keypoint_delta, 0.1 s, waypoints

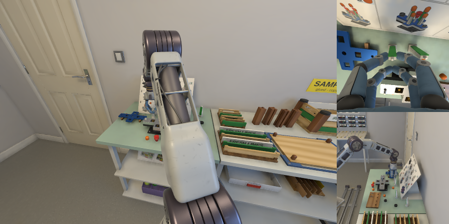R -112 430 742, 1 100 -1, 100 -1 -5, 13, tips 18 -15 146, 18 14 146, -18 4 146, -18 -7 146. Base. Head -52 31. Camera 511, 0 51 86, 100 0 0

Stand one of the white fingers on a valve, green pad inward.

R501499500512500499485501501t500513495i500482492m500481489r500518491 B500500500 E502501
